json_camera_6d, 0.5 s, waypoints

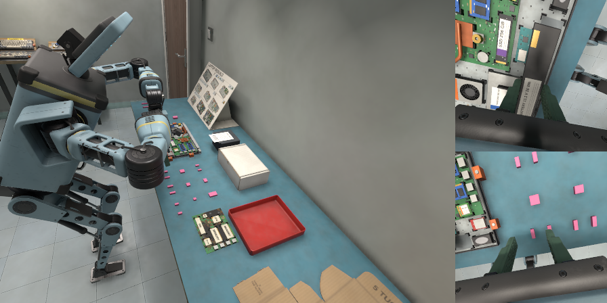R -275 35 1008, 6 76 65, 43 57 -71, 51. L -375 -98 1218, -9 81 58, -90 19 -40, 35. Base. Camera 713, 9 -81 -58
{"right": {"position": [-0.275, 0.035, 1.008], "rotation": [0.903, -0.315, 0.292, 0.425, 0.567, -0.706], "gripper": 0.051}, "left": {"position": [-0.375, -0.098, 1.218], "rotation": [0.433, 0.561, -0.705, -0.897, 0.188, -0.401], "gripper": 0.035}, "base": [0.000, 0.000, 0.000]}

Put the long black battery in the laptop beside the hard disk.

{"right": {"position": [-0.275, 0.036, 1.009], "rotation": [0.903, -0.315, 0.292, 0.425, 0.567, -0.705], "gripper": 0.051}, "left": {"position": [-0.380, -0.087, 1.209], "rotation": [0.425, 0.563, -0.709, -0.900, 0.183, -0.395], "gripper": 0.026}, "base": [0.000, 0.000, 0.000]}
